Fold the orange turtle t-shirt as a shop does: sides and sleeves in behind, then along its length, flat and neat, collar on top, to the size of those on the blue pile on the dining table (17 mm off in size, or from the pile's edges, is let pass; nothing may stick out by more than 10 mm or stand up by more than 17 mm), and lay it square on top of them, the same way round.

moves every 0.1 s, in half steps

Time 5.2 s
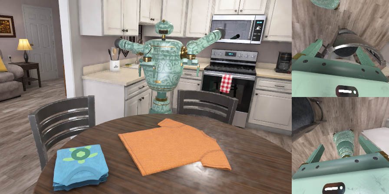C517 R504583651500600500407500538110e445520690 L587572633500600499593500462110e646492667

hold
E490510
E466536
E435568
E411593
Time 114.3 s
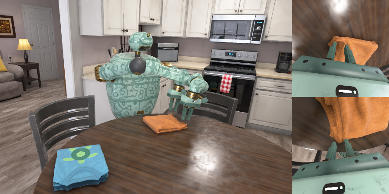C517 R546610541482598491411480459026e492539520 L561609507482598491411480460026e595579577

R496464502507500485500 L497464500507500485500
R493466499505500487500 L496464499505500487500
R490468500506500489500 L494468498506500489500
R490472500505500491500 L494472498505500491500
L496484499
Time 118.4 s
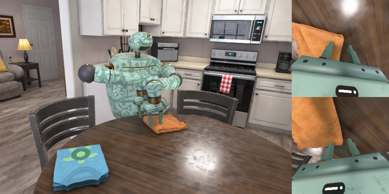C517 R503614521511599505410512458044e432547491 L520612490511599505410512458045e548565551

R503520502501500498500 L506520505
R503518502 L506520505
R506516502 L505518504
R509516505 L508518503
R508516506 L506518502
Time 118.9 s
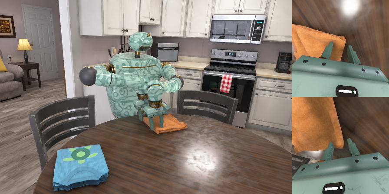C517 R504619522511599505410512458044e434550491 L521617491511599505410512459045e551568551

R506514505 L503516502
R503512502 L500514503
R502508501 L500510503
R500504503
R500502503
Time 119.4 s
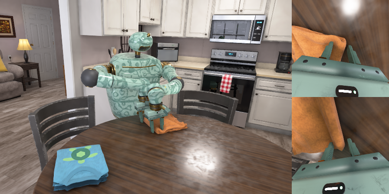C517 R505621522511599505410512458044e435551491 L522621492511599505410512459045e551570552

L500500500
hold
hold
R500502500 L499502502
R500504500 L499504502
hold
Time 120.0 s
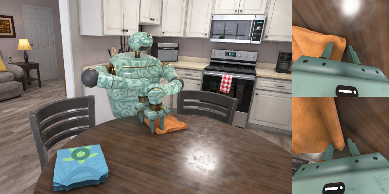C517 R505622522511599505410513458044e435552491 L522621492511599505410512459045e551571552

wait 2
R499504502 L502502501
R499506502 L500504500
L500504500
L500504500
R502504501
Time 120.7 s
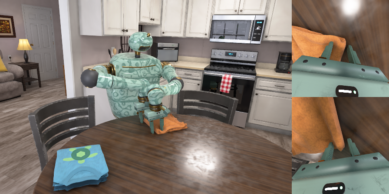C517 R505622522512599505410513458044e435552491 L522621491511599505410512459045e551571552

hold
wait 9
R500504500499500502495 L500502500500500500495
hold
L500502500500500500497
R497504500499500502495 L500504500499500502495
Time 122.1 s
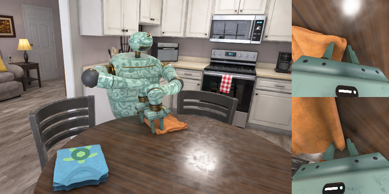C517 R506622523512599505410513458039e435552491 L522621492512599505410513459039e550571552

hold
L500504500500500503497
R497506500500500503495 L498504499502500501495
L497504500500500500495
R498506499502500501496
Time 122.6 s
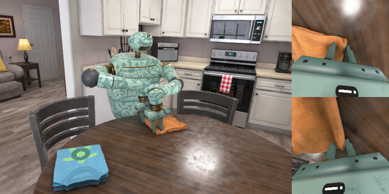C517 R506622523512599505410513458030e436552491 L522621492512599505410513459029e551571552

L498504499499500502497
R497506500499500502500 L498504499
hold
hold
R497506498500500503495 L499504502502500501495
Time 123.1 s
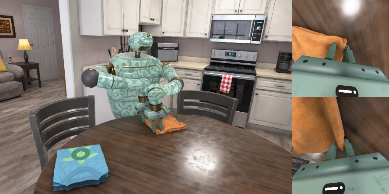C517 R506622523512599505410513459027e435552491 L522621492512599505410513458027e551571552

hold
R497506500499500502497 L498504499500500500497
R497506500
hold
R497506500500500503495 L498504499500500503495
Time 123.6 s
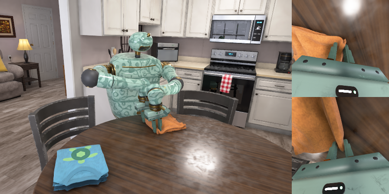C517 R506622523512599505410513458022e435552491 L522621492512599505410513458021e550571552

hold
R498508499500500503496 L498506499499500502497
hold
hold
R496508499500500500495 L498506499500500500495
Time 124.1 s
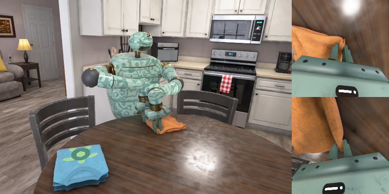C517 R506622523511599505410512458017e436552491 L522621492511599505410512458015e551571552

hold
R497508500499500502495 L500506500502500501496
R497508500500500503500
L498506499
hold
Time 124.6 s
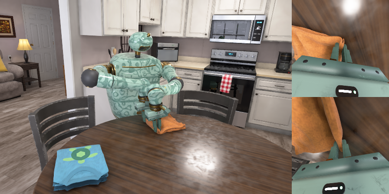C517 R506622523512599505410513458013e435552491 L522621492511599506410513459011e550571552

R496508499500500503496 L500506500499500502497
R496508499500500503504 L500506500499500502497
L498506499500500500497
L498506499
L498506499500500500497
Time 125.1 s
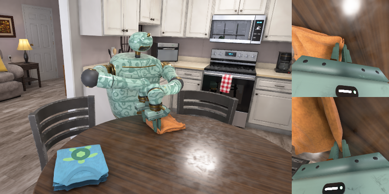C517 R506622523512599505410513458012e435552491 L522621492512599505410513459010e550571552

hold
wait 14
R500500500 L500498500
R500492500 L503492500
R502486501499500502504 L504486501
R505480504 L506480502499500502497
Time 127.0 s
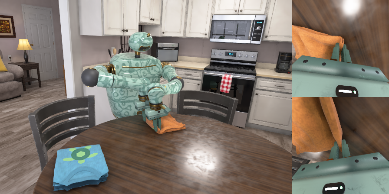C517 R506620522511599505410512458010e436551491 L522619492511599505410513459008e551570552

R506476505500500500504 L506476505
R508474506 L509474505
R509474507499500502500 L509472505
R512472507 L511472506499500502500
R514472508500500503500 L514472508
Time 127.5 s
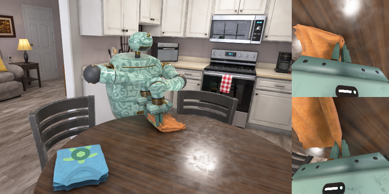C517 R508614524510599504410511458010e439547491 L524613493510599504410511459008e555566552

R514470511500500503500 L515470510500500503500
R516470512499500504500 L517470511500500503500
R517470514 L519470512499500504500
R519470515498500503500 L519468512
R519470515 L517468511499500502500
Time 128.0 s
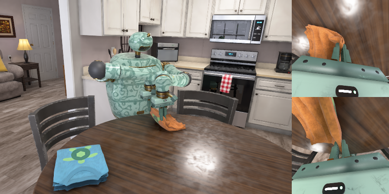C517 R512607526508600504410509458010e445541493 L529606495508600504409508459008e563562554

R517468514498500503500 L516468512499500502500
R513468513499500504500 L514468511498500503500
R513468513499500504500 L514468511499500504500
R511470511499500504500 L513468510499500504500
R510470513 L510470510499500504500
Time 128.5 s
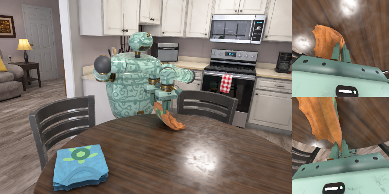C517 R517598529504600502409505458010e451536496 L533597498504600502409505459008e569557556

R510470513498500503500 L510472510
R509472512 L509472512498500503500
R507474511499500504500 L508472509
R505476509499500504500 L507476508499500504500
R505478509 L505478507
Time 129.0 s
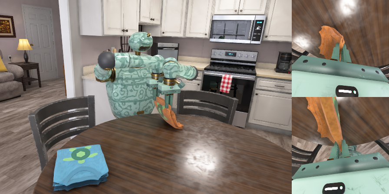C517 R519591532501600501409501458010e455531499 L535590500501600501409501459008e573553558

R505480509499500502500 L504480508499500502500
R504484508 L505484507
L502490504499500502500
hold
R500498500
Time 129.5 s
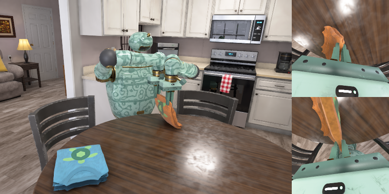C517 R520588533500600500409500458010e456528501 L536586502500600500409500459008e574551559

R499498502
hold
hold
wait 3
R499496502 L500496503
R499488502e501486506 L500488503e498488503
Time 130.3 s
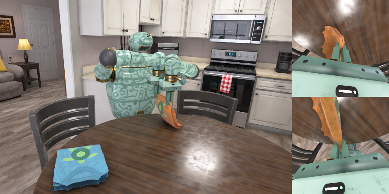C517 R520587533500600500409501458010e456528501 L536586502500600500409500459008e575551559

R499476502e498472509 L499476502e493472505
R499466504e497460513 L499462502e488458509
R499456504e496454515 L498454503e487450510
R499446502497500500500e495446516 L499444502498500499500e486442512
R499440502e492442517 L499440502e484440510
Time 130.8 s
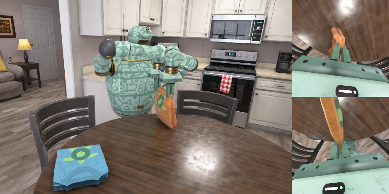C517 R520577533500600500409500458010e455518504 L536576502500600500409500459008e572540562

R499442502500500500500e493446515 L499442502e485444509
R499450502e493450512 L500450500e487450507
R499456502e494454511 L500456500e487454507
R500456500e496452512 L500456500e487456507
R499450502e496450512 L500452500e487454507
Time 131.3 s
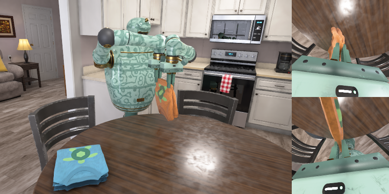C517 R520563533500600500409500458010e453504507 L536562502500600500409500459008e568527564

R499452502e496452512 L500452500e488454506
R499458502e497458510 L500456500e488458506
R500464500e498462509 L500462500e489464504
R500464500e498464506 L500466500e492466504
R500460503e499460507 L500462500e489462504
